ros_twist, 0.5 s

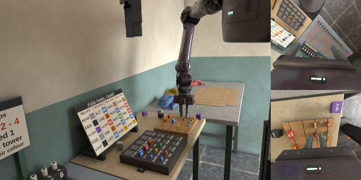R 140 -457 52, 0 0 -100, -80 61 0, 22. L 499 115 515, 0 0 -100, 0 100 0, 110. Base. Camera 578 645 498, -14 -96 -24, -99 16 -5

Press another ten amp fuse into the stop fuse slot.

right_twist: {linear: {x: 0.002, y: 0.002, z: -0.016}, angular: {x: 0.00, y: 0.00, z: 0.00}}
right_gripper: {position: 0.022}
left_twist: {linear: {x: 0.000, y: 0.000, z: 0.000}, angular: {x: 0.00, y: 0.00, z: 0.00}}
left_gripper: {position: 0.110}
cmd_vel: {linear: {x: 0.000, y: 0.000}, angular: {z: 0.000}}
